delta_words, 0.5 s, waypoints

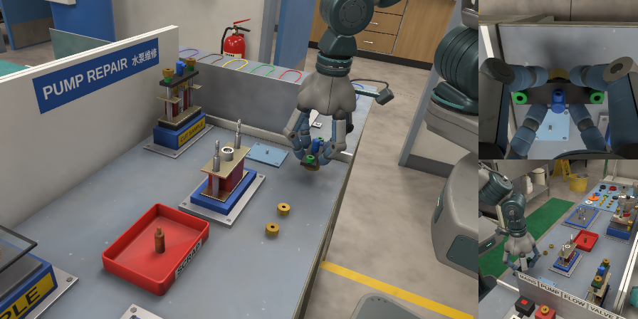R 178 352 611, 1 100 0, -93 1 -36, 41, tips 0 -29 157, 30 0 157, 0 31 157, -32 0 157. Camera 408, 4 54 84, 100 -7 0

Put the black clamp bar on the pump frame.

R left 44 up 91 near 21 close 15t500515494i480500491m500481492r521500491
